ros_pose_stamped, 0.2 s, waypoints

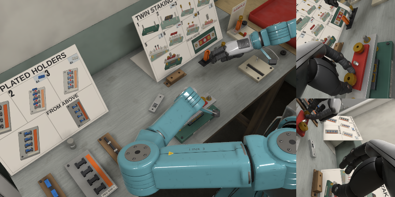R 477 -89 172, 51 18 -84, 32 87 38, 33, tips 15 23 124, 24 71 125, 6 71 125. L 412 129 112, 1 0 -100, -71 70 -1, 2, tips 4 -34 124, 26 -59 125, 7 -44 69. Base. Camera 29 614 1006, 46 -37 -81, -64 -77 -2
right_pose: {position: {x: 0.4766, y: -0.0887, z: 0.1719}, orientation: {x: 0.209, y: 0.936, z: 0.152, w: 0.238}}
right_gripper: {position: 0.0335}
right_thumb: {thumb_x: 0.0154, thumb_y: 0.0226, thumb_z: 0.1242}
right_index: {index_x: 0.0241, index_y: 0.0712, index_z: 0.1250}
right_middle: {middle_x: 0.0062, middle_y: 0.0710, middle_z: 0.1251}
left_pose: {position: {x: 0.4123, y: 0.1287, z: 0.1123}, orientation: {x: -0.385, y: 0.923, z: -0.003, w: 0.005}}
left_gripper: {position: 0.0025}
left_thumb: {thumb_x: 0.0038, thumb_y: -0.0342, thumb_z: 0.1244}
left_index: {index_x: 0.0260, index_y: -0.0588, index_z: 0.1255}
left_middle: {middle_x: 0.0067, middle_y: -0.0445, middle_z: 0.0692}
base: {forward: 0.0000, left: 0.0000, turn_left: 0.000}

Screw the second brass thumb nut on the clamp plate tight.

right_pose: {position: {x: 0.4767, y: -0.0887, z: 0.1718}, orientation: {x: 0.209, y: 0.936, z: 0.152, w: 0.238}}
right_thumb: {thumb_x: 0.0153, thumb_y: 0.0227, thumb_z: 0.1242}
right_index: {index_x: 0.0247, index_y: 0.0715, index_z: 0.1250}
right_middle: {middle_x: 0.0056, middle_y: 0.0718, middle_z: 0.1251}
left_pose: {position: {x: 0.4127, y: 0.1286, z: 0.1117}, orientation: {x: -0.385, y: 0.923, z: -0.003, w: 0.005}}
left_gripper: {position: 0.0000}
left_thumb: {thumb_x: -0.0001, thumb_y: -0.0346, thumb_z: 0.1244}
left_index: {index_x: 0.0294, index_y: -0.0594, index_z: 0.1255}
left_middle: {middle_x: 0.0067, middle_y: -0.0445, middle_z: 0.0689}
base: {forward: 0.0002, left: 0.0000, turn_left: 0.000}
